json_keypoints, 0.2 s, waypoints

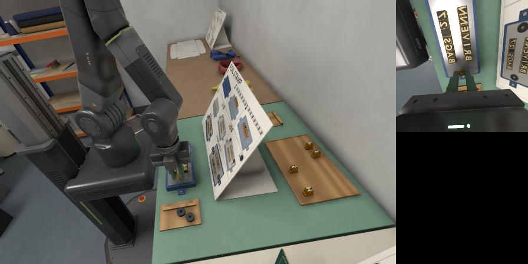R 277 -158 55, 0 0 -100, 100 -7 0, 16. Base. Camera 370 -568 541, -1 78 -62, 98 -10 -14
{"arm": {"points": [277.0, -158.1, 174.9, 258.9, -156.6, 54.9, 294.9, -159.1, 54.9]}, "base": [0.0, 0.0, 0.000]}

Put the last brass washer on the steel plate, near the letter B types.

{"arm": {"points": [277.5, -159.4, 170.4, 262.2, -158.1, 50.5, 292.4, -160.2, 50.4]}}
